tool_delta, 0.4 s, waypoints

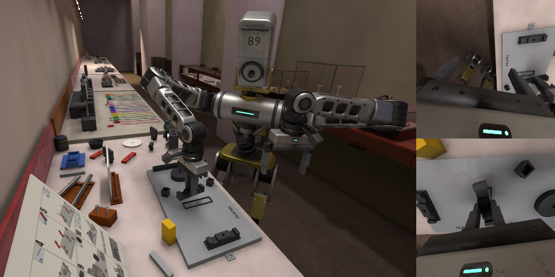R -28 451 631, 0 100 0, -60 0 80, 23. L 247 323 577, 0 100 0, -99 0 -11, 110. Base. Camera 1354, 3 38 92, 100 -7 0

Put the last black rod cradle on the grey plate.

R471497528500500521491 L500500500 B500500500
